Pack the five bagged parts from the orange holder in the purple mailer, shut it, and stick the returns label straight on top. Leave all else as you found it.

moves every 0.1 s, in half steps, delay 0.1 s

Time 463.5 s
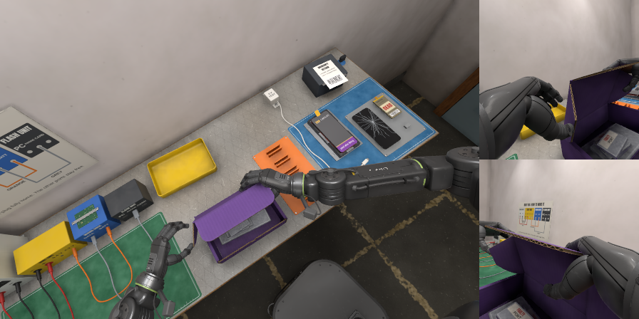C565 R491659297427565477436448556044t513512604i518570606m503567605r489567602l477569592e612638297 L449661271554565553520551417041t513487604i518433605m503433605r489433602l477431592e446614164

R519558468538500525500i500493500 L520546469539500523500e551578478
R516566470536502523500 L516548473539498523500e551574486
R516572473529502519500i499489501m500499500 L513544479532498519500t499500501
R497500503496500499500t500499500m500501500r500502500l500501500 L496488510489500494500i501503501
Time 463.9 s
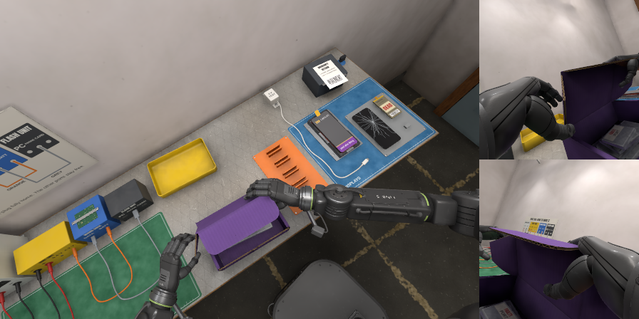C565 R493662292419557490444427540047t513512604i519576604m503567605r489567602l477569592e615650278 L452667265545558568511572432043t513488604i517431605m503433605r489433602l477431592e454627159

Ri498484501 Li501506501
R493502504497500506500i498483501
R497506500i498488500 Li500501500
hold
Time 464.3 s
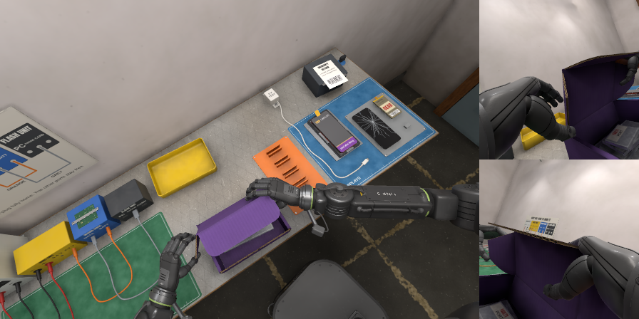C565 R493661293420559489442430541043t513511604i518567605m503568605r489569602l477570592e615647283 L451667266546560566513569428045t513491605i518434606m503433605r489433602l477431592e453625159

R500508497 Lt500495500
R501508499m500499500r500499500 Lt501495499
R507502501t500496500i500499500m500504500r500503500l500503500 L496498493499500499500t501494499
R515492510i500501500 L489500480
